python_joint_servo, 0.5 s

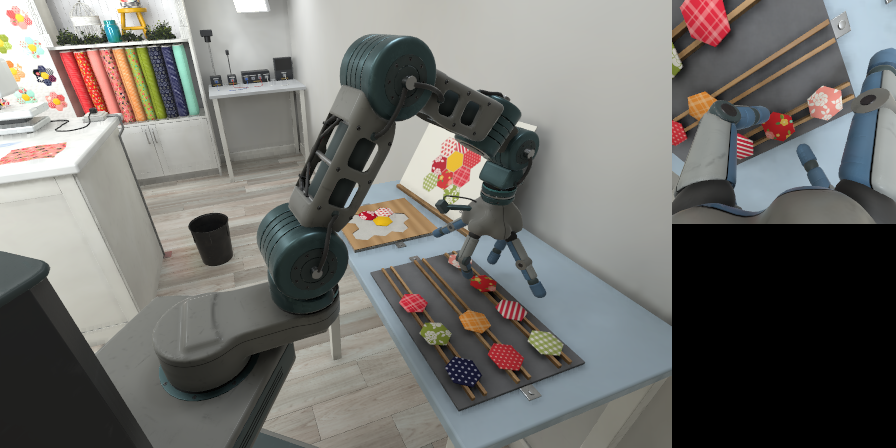R joints 52 -5 24 102 0 55 -9, 427 -418 54, 0 1 -100, 78 -62 0, 59, tips 0 -39 158, 124 0 138, 0 39 157, -124 0 138. Torso joints 542. Base. Camera -216 -325 526, 80 29 -52, 31 -95 -4
arm.servo_j([0.914, -0.089, 0.414, 1.778, -0.003, 0.954, -0.153])
arm.gripper.move(0.059)
arm.move_thumb(0.000, -0.039, 0.158)
arm.move_index(0.124, 0.000, 0.138)
arm.move_middle(0.000, 0.039, 0.157)
arm.move_ring(-0.124, 0.000, 0.138)
torso.move(0.542)
base.move(0.000, 0.000, 0.000)

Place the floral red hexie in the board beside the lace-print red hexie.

arm.servo_j([0.936, -0.083, 0.437, 1.779, 0.002, 0.923, -0.194])
arm.move_middle(0.000, 0.040, 0.157)
arm.move_ring(-0.123, 0.000, 0.138)
